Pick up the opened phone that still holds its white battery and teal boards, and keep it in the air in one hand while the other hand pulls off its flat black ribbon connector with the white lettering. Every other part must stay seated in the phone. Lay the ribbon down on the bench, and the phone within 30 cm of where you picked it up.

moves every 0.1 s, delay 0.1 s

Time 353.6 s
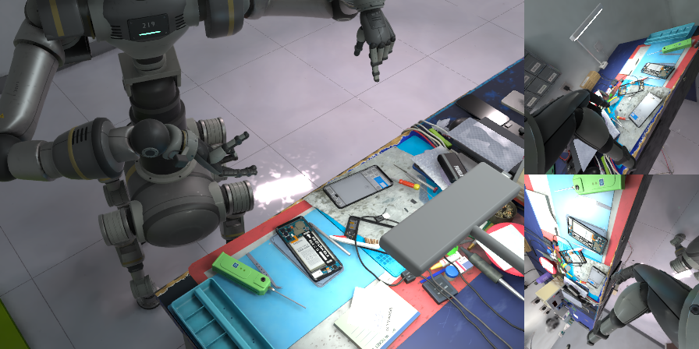C547 R496695449597479516518597517081t513489603i520589604m505590605r492534556l482532550e372695443 L558674497500600500468500595061t513511603i513411604m505464562r491466555l482467550e554683578

R507501506554515494500e500512506
R506502504554513495500e500512506
R505503502553511495500e500512506
R504504501553511496500
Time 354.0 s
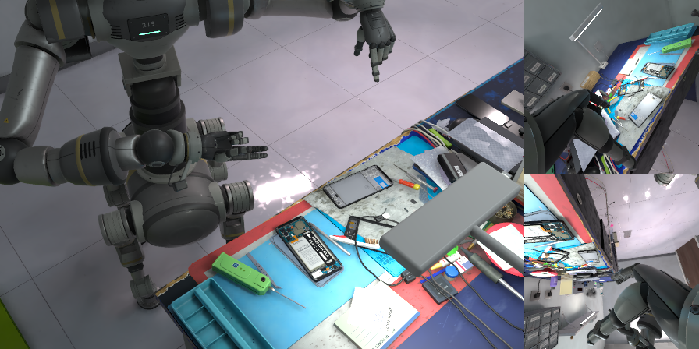C547 R499695450594476475535555576081t513489603i520589604m505590605r492534556l482532550e372700445 L558674497500600500468500595061t513511603i513411604m505464562r491466555l482467550e554683578

R503506500552510496500
R502506499551508495500
R501508498549507495500
R500508498547507495500e499509505
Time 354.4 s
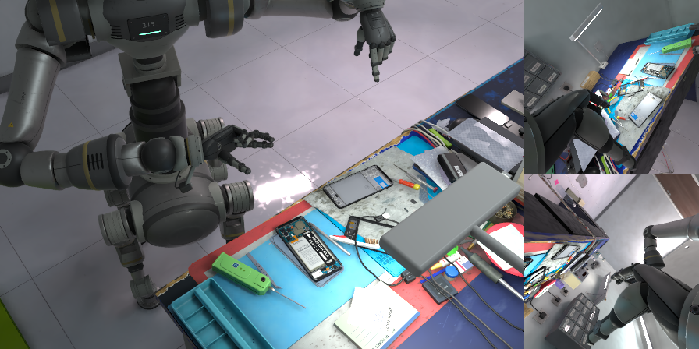C547 R500698449588500452548487587081t513489603i520589604m505590605r492534556l482532550e372705448 L558674497500600500468500595061t513511603i513411604m505464562r491466555l482467550e554683578

R499508497545506494500e499508505
R499509497542506494500e500509506
R499509497539505494500e500508506
R498509497536505494500e500507505
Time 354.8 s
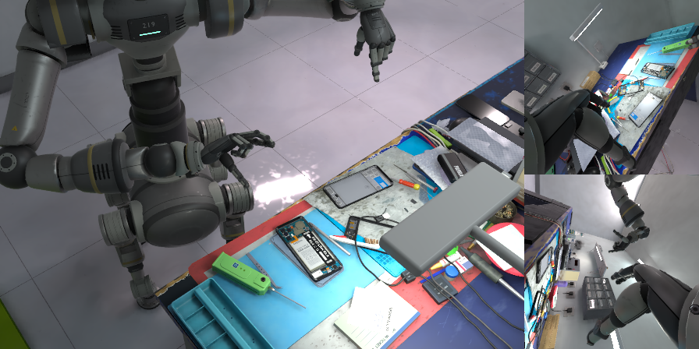C547 R499703448584526453551434556081t513489603i520589604m505590605r492534556l482532550e372708450 L558674497500600500468500595061t513511603i513411604m505464562r491466555l482467550e554683578

R498509496532505493500e499507505
R498509496529504494500e500506505
R498507496526503494500e500505504
R497507497522503495500e499504503
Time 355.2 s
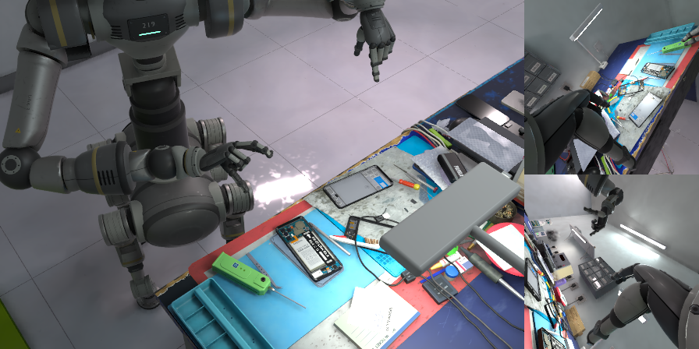C547 R498707446584538463547413516081t513489603i520589604m505590605r492534556l482532550e372711452 L558674497500600500468500595061t513511603i513411604m505464562r491466555l482467550e554683578

R497507497518503496500e499504503
R498505497514503496500e500503502
R499504498511502497500e500502502
R499503499507502498500e500501501
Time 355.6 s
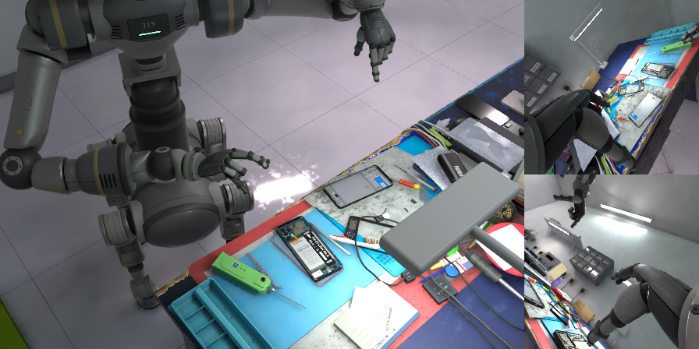C547 R497709445586542469541409491081t513489603i520589604m505590605r492534556l482532550e372712453 L558674497500600500468500595061t513511603i513411604m505464562r491466555l482467550e554683578

R499501499503501499500
hold
hold
hold
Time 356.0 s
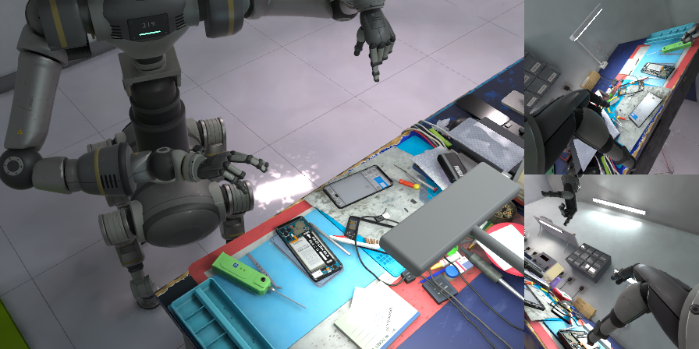C547 R497710445586542471540409486081t513489603i520589604m505590605r492534556l482532550e372712453 L558674497500600500468500595061t513511603i513411604m505464562r491466555l482467550e554683578

hold
Le500506495
Le500512489
Le500513486
Le500513486
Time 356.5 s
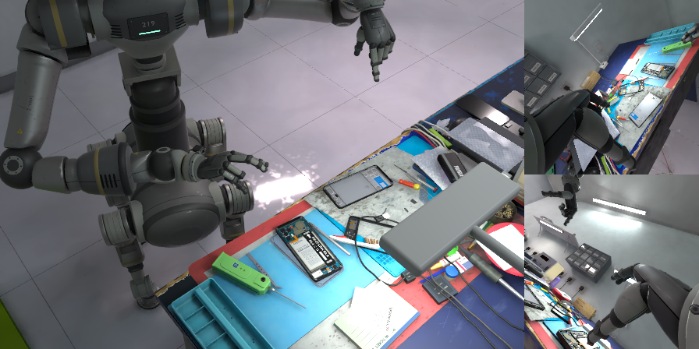C547 R497710445586542470540409487081t513489603i520589604m505590605r492534556l482532550e372712454 L558674497500600500468500595061t513511603i513411604m505464562r491466555l482467550e554687574

Le500513485
Le500513484
Rt500501500i500496501m500499500 L500501499t500499500i500501500e500512484
R501502501500501499500t500504501i500493501m500495500 L498504490500504499500t500495501i500504501e501504493
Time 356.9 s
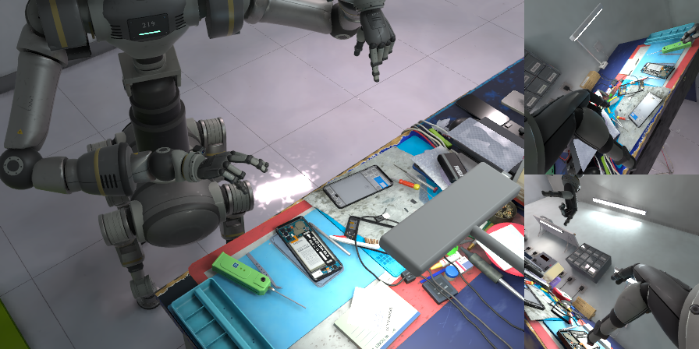C547 R497710445586542470540409487081t513490603i520588605m505590605r492534556l482532550e372712453 L558675497500600500468500595060t513510603i513412604m505464562r491466555l482467550e554692568

R502505502500502499500t500508501i500490501m500492500 L495509479499508498500t500492501i500508501e502493502
R503507504499503498500t500510501i500489500m500489500 L492515468499513497500t500491497i500510496e504487504
R504509504498504497500t500511501i500489500m500489500 L490520460498516496500t500490492i500511491
R505511503498505497500t500511500i500489500m500489500 L490523454498518495500t500489488i500510488e507487491
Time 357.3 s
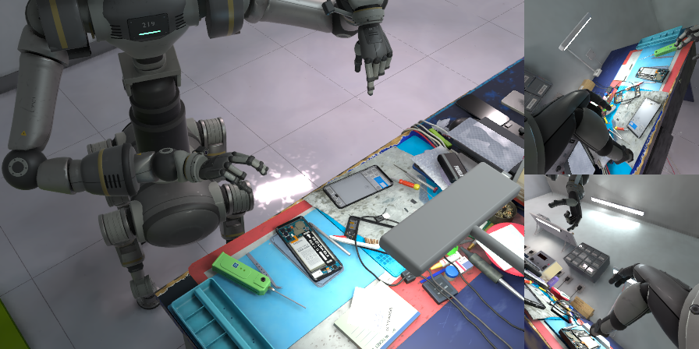C547 R498712446586540467537408486067t513498605i520577605m505580605r492534556l482532550e373714455 L556679487503600499482502598046t513501603i513422603m505464562r491466555l482467550e555689568

R505512504498505497500t500511500i500489500m500489500 L490523452497519495500t500489489i500509490e508483486
R505513506498506496500t500510500i500489500m500489500 L490522452497519495500t500489493i500509495e507488480
R505514507498507496500t500511500i500495500m500488500 L490522453497519495500t501489497i501510498e504502469
R506515506497507496500t500510500i500495500m500495500 L490523452497519496500t501491499i501505500e499518458
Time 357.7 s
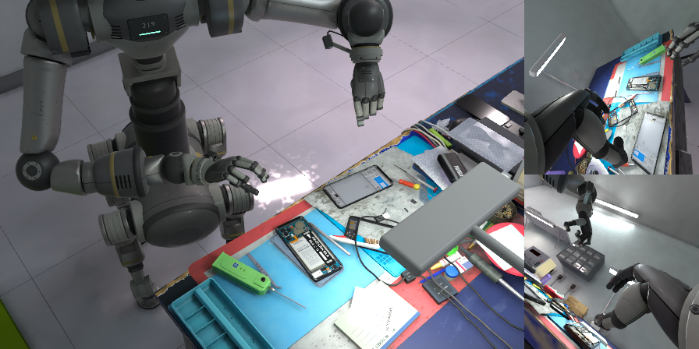C547 R500718448584533457530406486039t513512605i520563605m505565605r492534556l482532550e378723462 L552690465511599494513505599024t513486591i513435592m505464562r491466555l482467550e559683559

R507516505497506495500t500503500m500495500 L489524451498519496500t501496499i501505499
R507515505497506495500t500503500 L488522452498519495500i500505500
R506515507498507495500t500503499i500497499m500497499 L489521453497519494500
R506515506498507496500t501514497i499493498m500493498r500500498l500501498 L490522454497518495500t500499500
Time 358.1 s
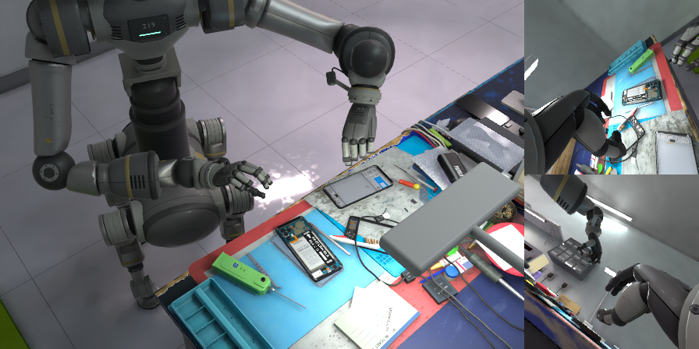C547 R503723450582526450523404487031t513517605i520560605m505561605r492534556l482532550e382727466 L548699446514598488537506593017t514482590i514441592m505464562r491466555l482467550e557691543

R506515505497506496500t500501500i500499500m500499500r500500499l500501500 L490523454498518496500t500497500
R506514504497506495500i500502501m500501501r500499500 L490522454498518495500t500499500i501503499
R505513504497505495500r500500501l500500501 L489522454497518495500t500494498i501508497m500500498r500500498l500500498
R505512502496504495500 L490523455497518495500t500499500i500499500m500499500r501500500l501500500
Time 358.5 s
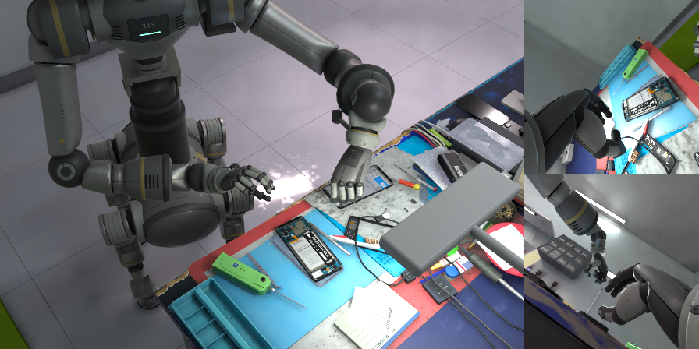C547 R506730452578518440514402490027t513520604i520559605m505559605r492533555l482533550e390732473 L543709423517597480564505577012t514479590i515445591m505464562r491466555l482467550e548698520

R504511500496503494500 L491523456498518495500m500500501r500500501
R503510500496502494500 L492524461498515496500t500501501i499495501m500500501r500500501l500500501
R503507499496501495500 L493525468498513496500
R503506499496500496500 L494526475499510497500
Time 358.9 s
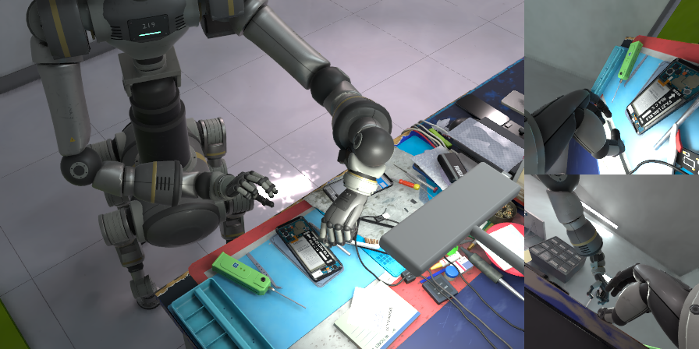C547 R507734452577508437507400495028t513519605i520559606m505560605r492534556l482533550e395733475 L540719408517595474579502562013t514478590i514443591m505464562r492466556l482467550e541697507

R503505499497500496500 L495525479499508497500
R502505498497500497500 L497522484499506498500
R501503499498500497500 L498516488499505499500
R500502499 L499509493499503499500
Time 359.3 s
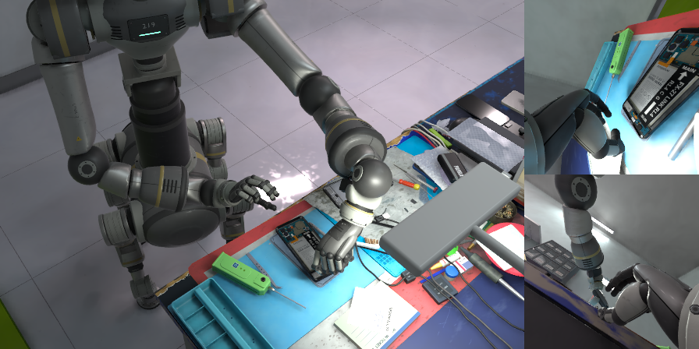C547 R508735451578500437500400500028t513519605i520559606m505560605r492534556l482533550e399732475 L538729399517594471586500551013t514478590i514442591m505464562r492466555l482467550e533696496

hold
hold
hold
R501500500 L500506500
L501511501
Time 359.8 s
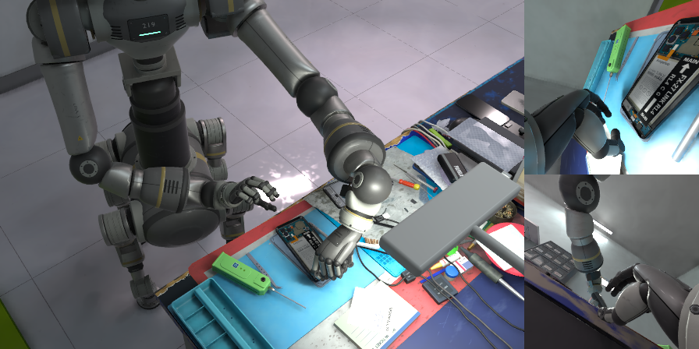C547 R508736451578500437500400500028t513519605i520559606m505560605r492534556l482533550e400732475 L538730398517594470586500551013t514478590i514442591m505464562r492466555l482467550e533696495

R502500499 L500514503
R502500499 L499513504
R502500499 L497509508
R502500499 L494504512
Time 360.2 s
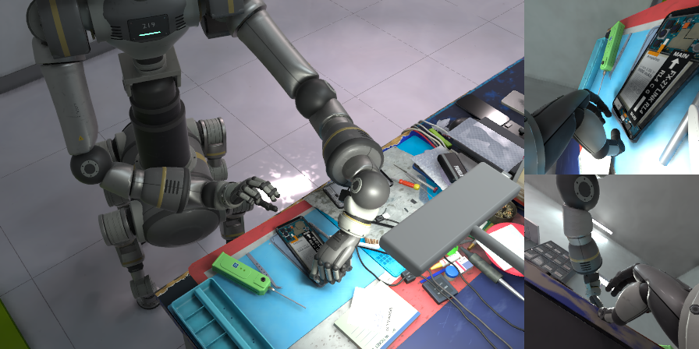C547 R509736451578500437500400500028t513519605i520559606m505560605r492534556l482533550e401732475 L538736399517594470586500551013t514478590i514442591m505464562r492466555l482467550e533699497

R503500499 L491501516
R503500499 L489501519
R502500498 L488501520
R502500498 L488500520i500501500
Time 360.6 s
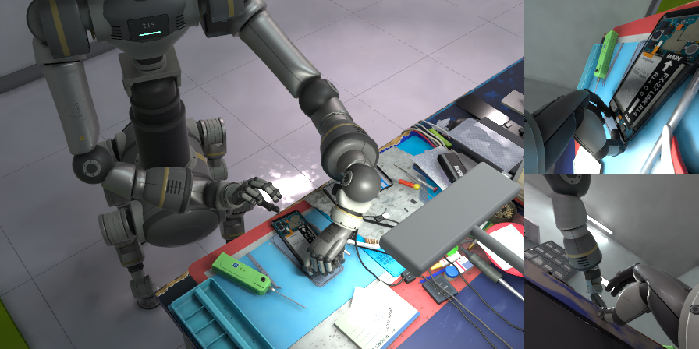C547 R510736450578500437500400500028t513519605i520559606m505560605r492534556l482533550e402732475 L534736407518594470586500551013t514478590i514442591m505464562r492466555l482467550e536705506

R502501499 L489500519
R502501500 L490500517
R501500500 L492500514
R501500499 L494501509i500500501
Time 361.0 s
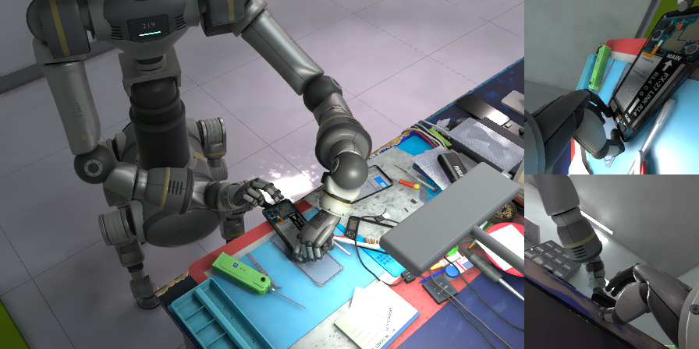C547 R510736450578500437500400500028t513519605i520559606m505560605r492534556l482533550e403732476 L530736413518594470586500551012t514478590i514443591m505464562r492466555l482467550e538707512

R501500499 L497501505
Lt501500501
hold
hold
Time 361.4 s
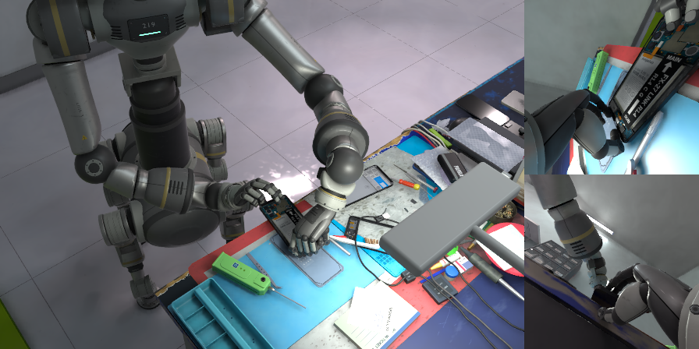C547 R511736450578500437500400500028t513519605i520559606m505560605r492534555l482533550e403731476 L528736416517594470586500551013t513478591i514443592m505464562r492466555l482467550e539708515

Rt500505500i500496500m500496500 Lt502501500i500500499
Rt500506500i500494500m500495500
Rt500506500m500495500
Rt500505500i500494500m500494500 L500500500t502500500
Rt500505500i500494500m500495500 Li500501500
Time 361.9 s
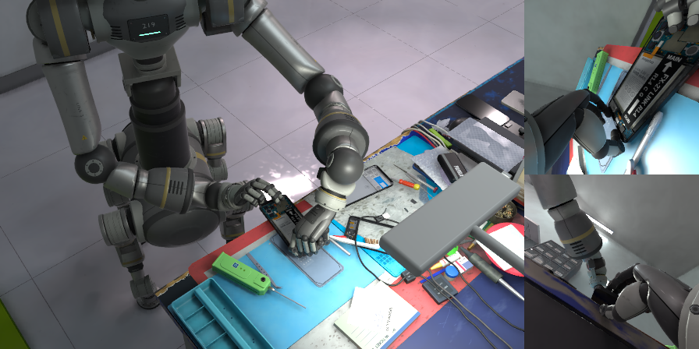C547 R511736450578500437500400500016t513525605i520553606m505554606r492534555l482533550e403732476 L528736416517594470586500551013t514479591i514442592m505464562r492466555l482467550e539708514

Rt500505500i500494500m500494500 Lt502500500
Rt500505500i500494500m500494500 Lt502500500
Rt500505500i500495500m500494500
Rt500505500i500499499m500499499
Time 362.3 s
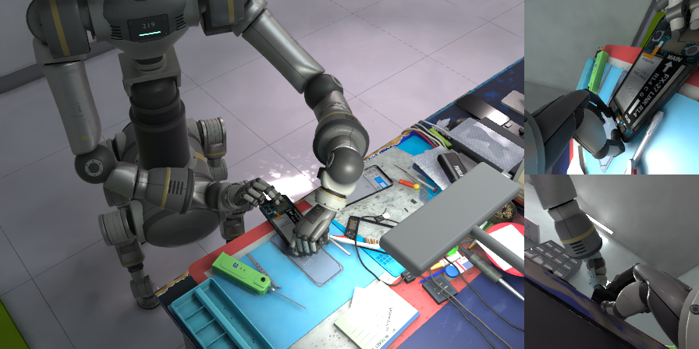C547 R511736450578500437500400500006t513530605i520549606m505549606r492534555l482533550e403732476 L528736416517594470586500551013t514479591i514443592m505464562r492466555l482467550e539708514

Rt500505500 Lt502500500
Rt500504498i499495498m500496498 L500498499
Rt502518492i498487496m499488495r500500499l500500499 L500491499
R501499500498500499500t504531481i496479491m499481490r500500498l501500498 L501483499501500501500t502500500
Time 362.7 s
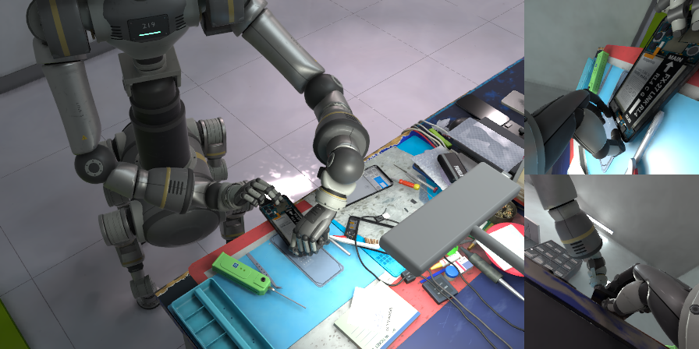C547 R511736450578500437500400500001t513533605i520546605m505547605r492534555l482533550e403732476 L528734416517594471586500551013t515479591i514443592m505464562r492466555l482467550e539708514

R501497500496500497500t507541470i494476487m498478486r500500497 L502476499502500501500
R500495500494500496500t507541469l501500498 L502474501505500503500t499500500
R500493499491500495500t508540470r500500498l500500498 L502476505510500506500
R501489498491500494500r500500498l500500498 L501478509513500508500t498500500
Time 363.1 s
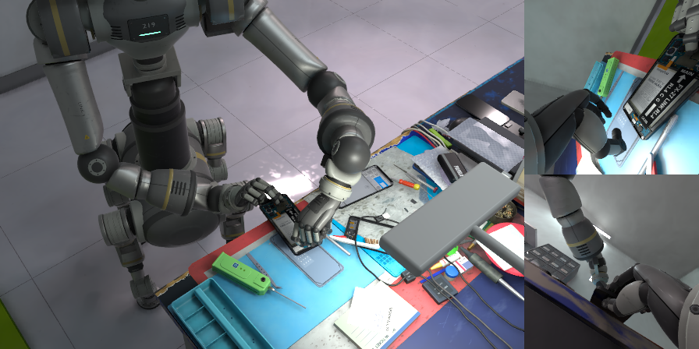C547 R511734450577493437496400506000t513534604i520545606m505545605r492534553l482533548e405731475 L529725416514596476586500551013t516479590i514443592m505464562r492466555l482467550e540704512

R503486496492501494500t506539471i494476486r500500498l500500498 L500480511515500508500
R505483495493501495500 L500481512516500509500
R505482494494500497500t505538472i493474485r500500498l500501498 L500481512516500509500
R505482493496500497500 L501483511514500508500
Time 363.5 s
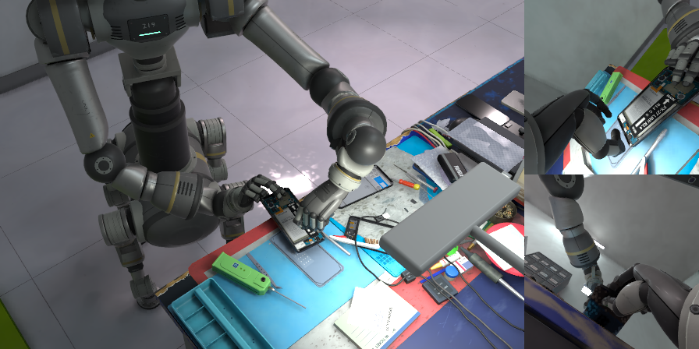C547 R513727448576479439488403519000t514535603i520547606m505546605r492534550l482533545e410728473 L528716423500600501586500551013t514479590i514443592m505464562r492466555l482467550e541696505

R505482493496500497500 L500487508511500506500
R505484494496500498500r500501498l500501498 L500492505508500504500
R504488495497501499500 L500496502
R502492497498501499500
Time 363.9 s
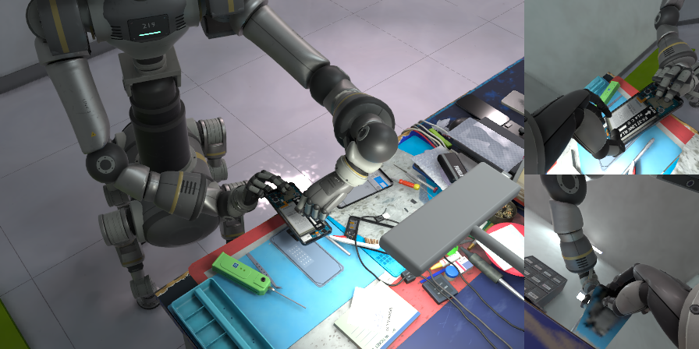C547 R514721445575474439485404523000t514535603i520547606m505546605r492534548l482535544e412726471 L528712426493599512586500551013t514479590i514443592m505464562r492466555l482467550e540693502

R501496499499500499500
hold
Rr500501499
hold
hold
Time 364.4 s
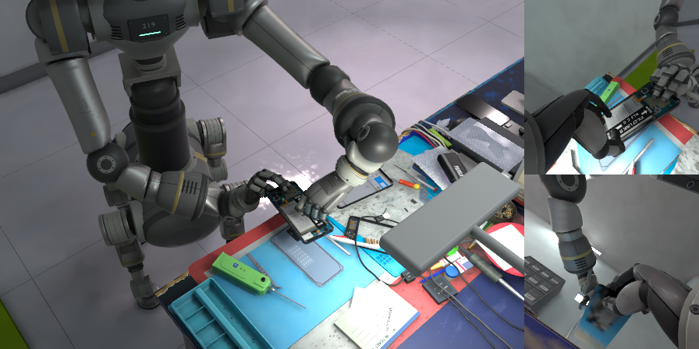C547 R515719445575472439484404524000t514535603i520547606m505546605r492535547l482535543e413725470 L528712425493599512586500551013t514479590i514443592m505464562r492466555l482467550e540693502

L497505505502500500500
L495509509504500501500
L494512510505501501500
L495512509504501500500
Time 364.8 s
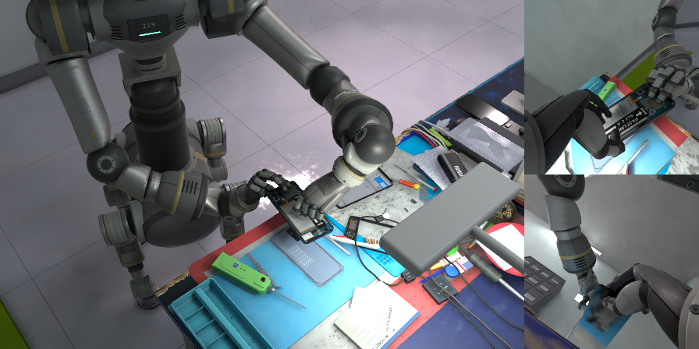C547 R515719445575472439484404524000t514535603i520547606m505546605r492535547l482535543e413725470 L527715428492598517586498550013t514479590i514443592m505464562r492466555l482467550e540695503

L496511506503500500500
L499509503
L500508500
Rt504538473r499501500 L500506500i500499500
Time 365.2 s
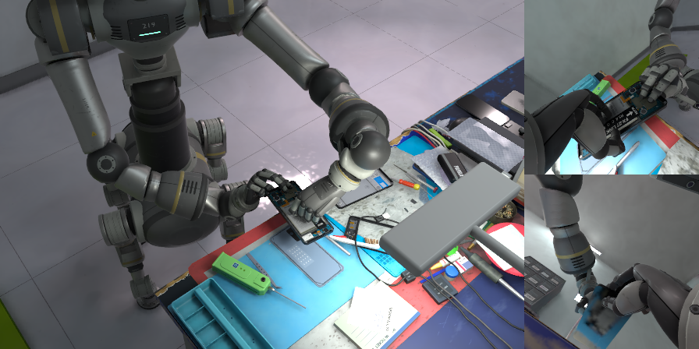C547 R515719445575473439484404524000t514535603i520547606m505545605r492535547l482535543e413725470 L526719430492598519586497550013t514479590i514443592m505464562r492466555l482467550e540697505

hold
L500502500
hold
hold
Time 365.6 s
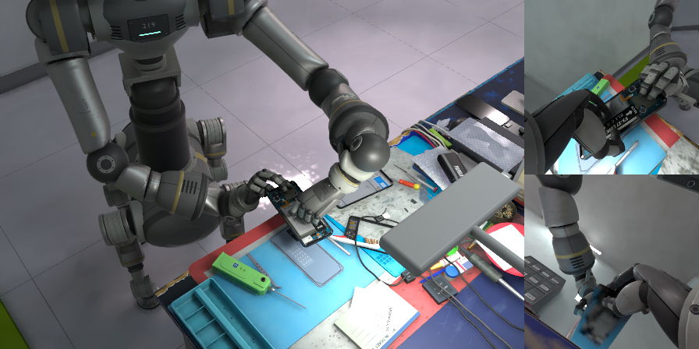C547 R515719445575473439484404524000t514535604i520547606m505545605r491536547l482535543e412725470 L526720430492598519586497550013t514478590i514443591m505464562r492466555l482467550e540697505

hold
Lt500497500i500503500
Lt500495500i500504500
hold
Li500504500
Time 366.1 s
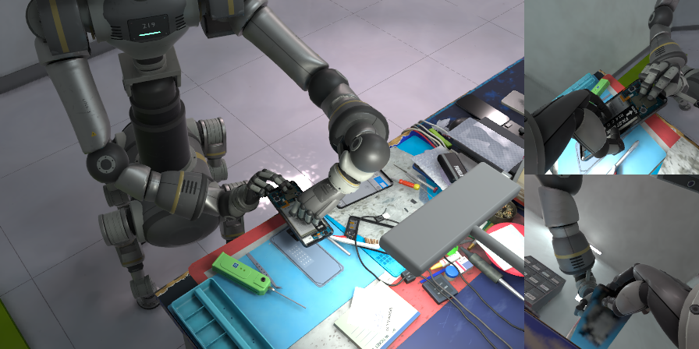C547 R515719445575473439485404524000t514535604i520547606m505545605r491536547l482535543e412725470 L526720430492598519586497550009t514476590i515445591m505464562r492466555l482467550e540697505

Lt500502500i500501500
Lt501498498i501505498m500500499r500500499l501500499
Lt501493497i502508496m500500497r500500497l501500498
Lt501491496i502509496
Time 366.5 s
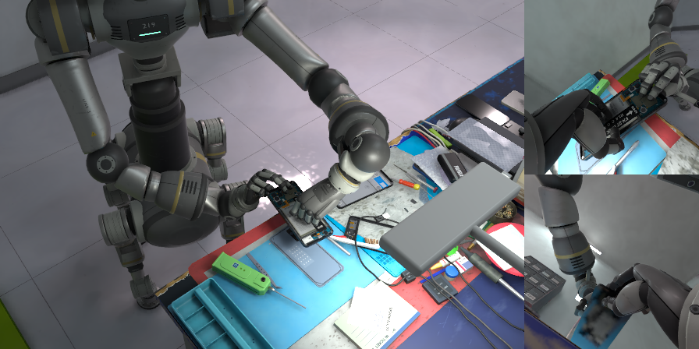C547 R515719445575473439485404524000t514535603i520547606m505545605r491536547l482535543e412725470 L526720430492598519586497550008t515476590i515447591m505464561r492466554l482467550e540697505

Lt501490496i502510496m500500497l501500498
R500499500 Li501510496m500500497r500500498l501500498
L500499501r500500498
L499498501498501499500m500500497r500500498l500500498
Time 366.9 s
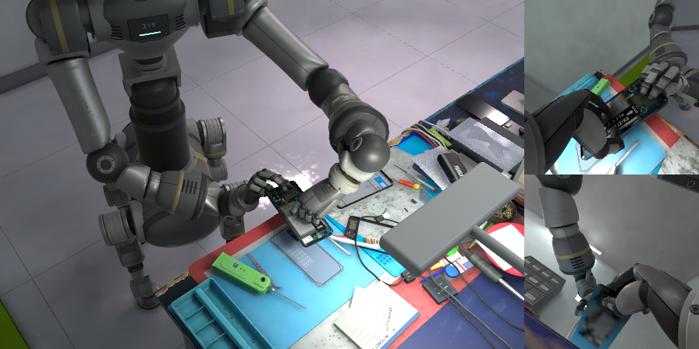C547 R515719445575473439485404524000t514535604i520547606m505545605r491536547l482535543e412725470 L526720430492598519586497550008t515476590i515447591m505464558r492466552l483467547e540697505

L499496501497501498500
Rt503538473i493473484m498480487 L500494501496500498500t501490496m500500497r500500498l500500498
L500493501495500498500
L500493501495500497500e505497506
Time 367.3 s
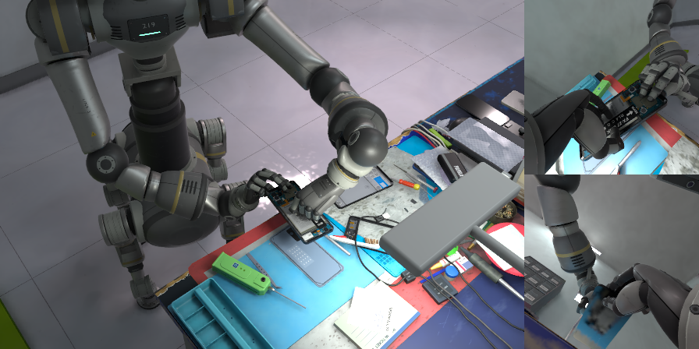C547 R515719445575472439484404524000t514535603i520547606m505546606r491536547l482535543e413725470 L526717430496599514587497550008t514476591i515447592m505464554r492467550l482467545e541697506

L499492501496500497500i502510495m500499499r500499498l500499499
L499490500496500498500
L499490500497500499500
L500487500498500499500
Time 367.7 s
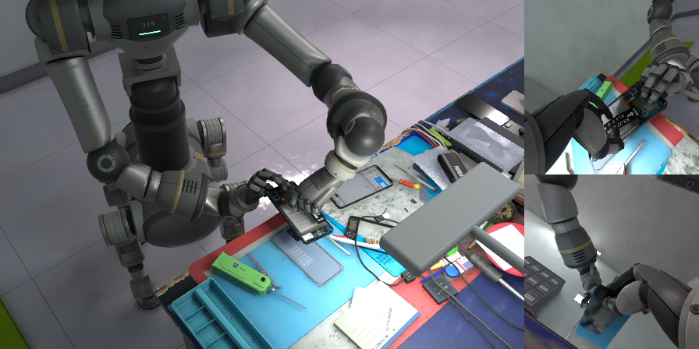C547 R515719445575472439484404524000t513535603i520546606m505546606r491536547l482535543e413725470 L525714430499600508587497550009t515476591i515447592m505463553r492466548l482466544e543696508

L500485501t501489495m500499499r499499499l500499499
L499485501
Rt504537474m498478485 L499490500
L500495499
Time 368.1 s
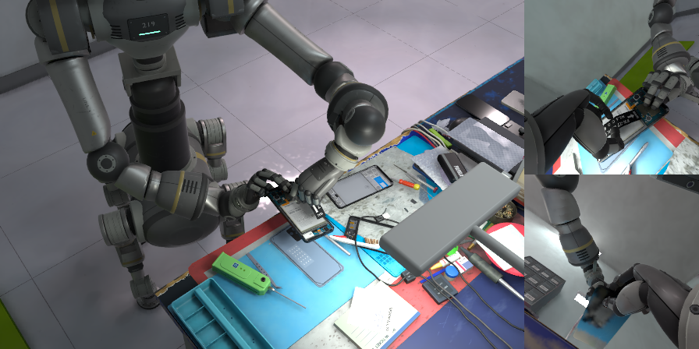C547 R515719445575472439484404524000t513535603i520546606m505546606r491536547l482535543e413725470 L525708430499600507587497550009t515476591i515447592m505462552r491465547l482465543e543694508

L500499500
hold
hold
R499503501500500500500 L499504489500495500500
R498507503 L497508477500490501500
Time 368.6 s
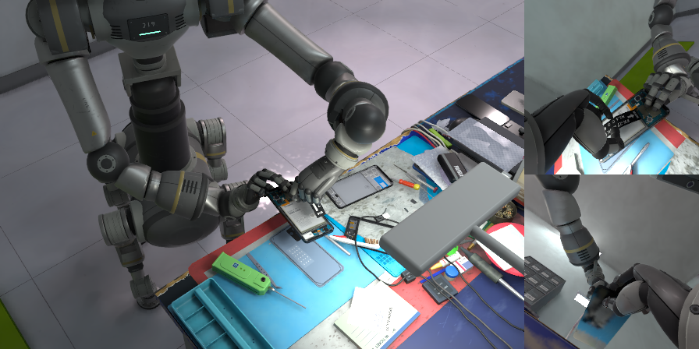C547 R515719445575473439484404524000t513535603i520546606m505546606r491536547l482535543e413725470 L525708430499600507587497550009t515476591i515447592m505462552r491465547l482465543e543694507

R496512505501500501500 L495512466500486501500
R496515505502500502500 L495515460499483501500
R495517506502500502500 L495519457499482501500
R495517506503500501500 L495524457499482501500
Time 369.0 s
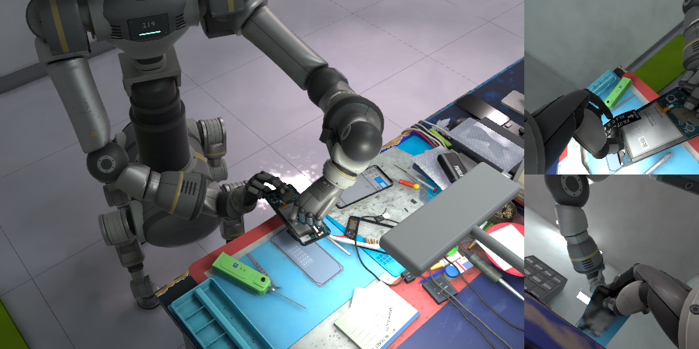C547 R513725447575475439486403522000t513535603i520546606m505546606r491536547l482535543e411727473 L523714415496600507573498568009t515476591i515447592m505462552r491465547l482465543e536694498

R495517506503499502500 L495529460499482501500
R496515505504499503500 L495533465500484501500
R496512504506500504500 L497532474500489500500
R498509503507500505500 L498529483499493500500
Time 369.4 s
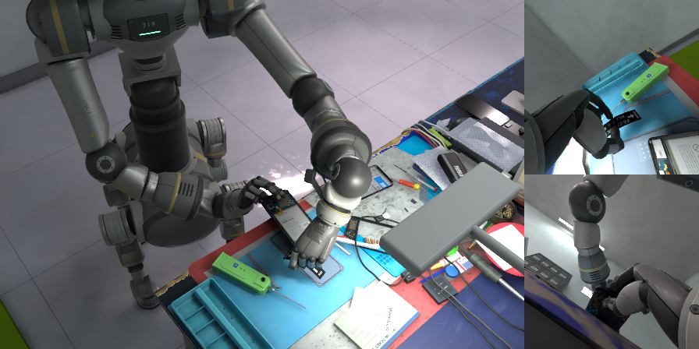C547 R511732449576482438490402516000t513535603i520546606m505546606r491536547l482535543e409729475 L521726399493600506555499584009t515476591i515447592m505462552r491465547l482465543e527694489

R499506502508500505500 L499524492499496500500
R499506501509499505500 L500519497
R499504500507499505500 L500512499
R500502500505500504500 L500508500
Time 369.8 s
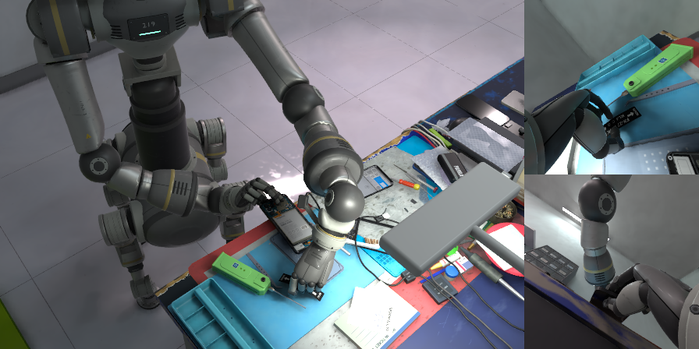C547 R511735450578495437497400504000t511534604i520544605m505546606r491536547l482535543e404731475 L521736395492600505551500586009t515476591i515447592m505462552r491465547l482465543e524696488

R500502500503500502500t507539473i494476486
hold
L500500500
hold
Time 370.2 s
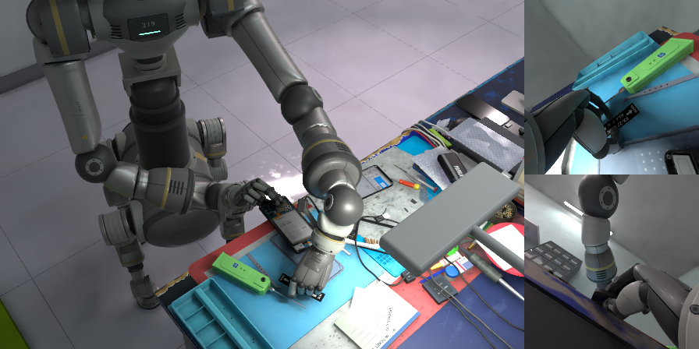C547 R511736450578499437499400500000t511534604i520544605m505545605r491536547l482535543e403731476 L521737395493600505551500586009t515476591i515447592m505462552r491465547l482465543e524697488

hold
hold
Rt504530483i496483491m499484490 Lt500492497i501507497r500499500
Rt501510497i499495498m500495498 Lt500498499i500502499r500499500
Rt500499500i500501500m500501500 Lt500501500i500499500r500501500
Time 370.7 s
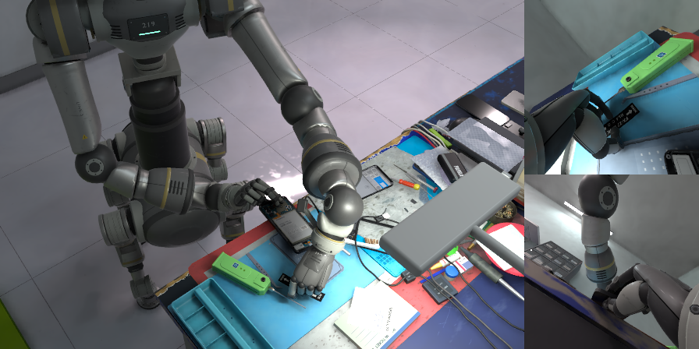C547 R511736450578499437499400501000t511533604i519544605m505545605r491536547l482535543e403731476 L521737395493600505551500586009t515476591i515447592m505462552r491465547l482465543e524697488

Lr500501500
Rt500500499i500501500m500501500 Lt500502500i500498500
Rm500501500 Lt500503500i500496500m500501503r500500502l500500501
Rt500498499i500503500m500504500 Lt499506500i499493500m500501505r500501503l501502502
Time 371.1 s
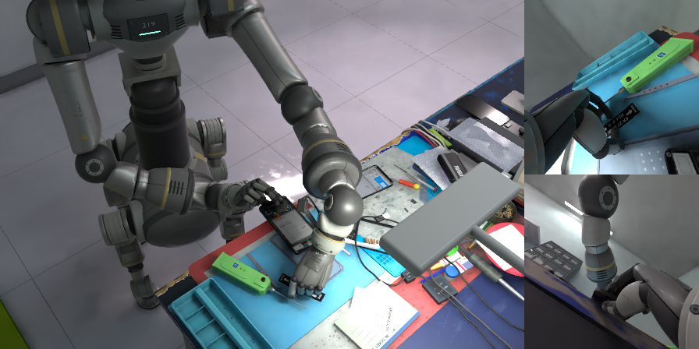C547 R511736450578499437500400500004t512530604i520546606m505547606r491536547l482535543e403731476 L521737395493600505551500586011t514477591i515446592m505462552r491465547l482465543e524697488

Rt500494500i500508500m500507500r500500501l500500501 Li499493500l500501504
Rt500490500i500512499m500509500r500498505l501498505 Lm500500505r500501505l500501503
Rt501492501m500508500r500499504l500499504 Lm500500505
Ri500505500r501497504l501498504 Ll500500501
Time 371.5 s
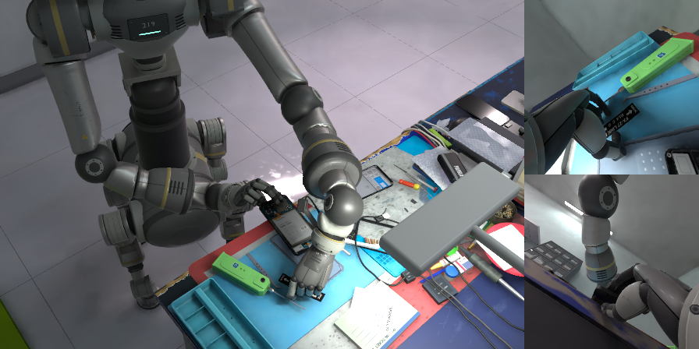C547 R511736450578499437500400500018t512524604i520555605m505554605r491535550l482534545e403731476 L521737395493600505551500586020t514483591i514439592m505463558r492467552l482467547e524697488

Rr500499504l501499502 Lm500501503r500500502l500500501
R500500501501500501500r500499504l501499502
R497499505504501504500 L500498500l501500501
R494497509507501508500l500500501 L500494500r500500501l501500501
